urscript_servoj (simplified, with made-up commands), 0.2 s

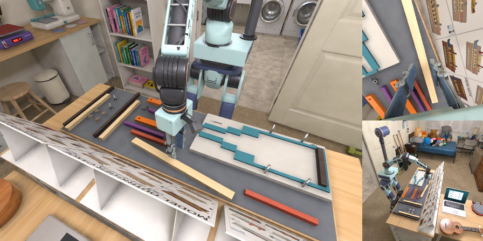R joints 5 55 18 72 -19 56 -65, 641 61 130, 0 0 -100, 99 -13 0, 36. Torso joints 427. Base. Camera 951 230 610, -64 -31 -71, -42 91 -1
servoj([0.0838, 0.9614, 0.3228, 1.2602, -0.3251, 0.9694, -1.1423])
rq_move(189)
set_torso([0.427])
set_base([0.000, 0.000, 0.0000])

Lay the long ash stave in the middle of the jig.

servoj([0.0793, 0.9950, 0.3142, 1.2637, -0.3329, 0.9327, -1.1366])
